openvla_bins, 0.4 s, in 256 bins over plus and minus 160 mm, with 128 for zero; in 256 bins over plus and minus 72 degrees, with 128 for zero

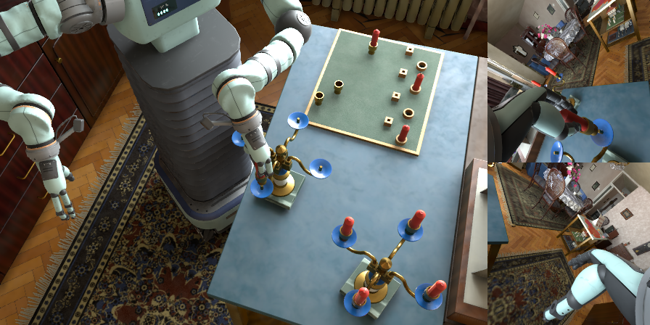R -386 75 1048, 6 50 86, 16 85 -50, 81, tips 12 -8 104, 17 86 105, 4 87 105. L 37 12 1087, 9 49 87, -54 -71 46, 12, tips 12 -26 104, 19 -50 106, 6 -52 105. Base. Camera 1258, -6 -50 -87

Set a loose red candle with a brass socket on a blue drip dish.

128 128 128 128 128 128 255 128 128 128 128 128 128 128 128 128 127 135 138 128 127 128 0 128 128 128 128 128 128 128 128 128 128 128 128
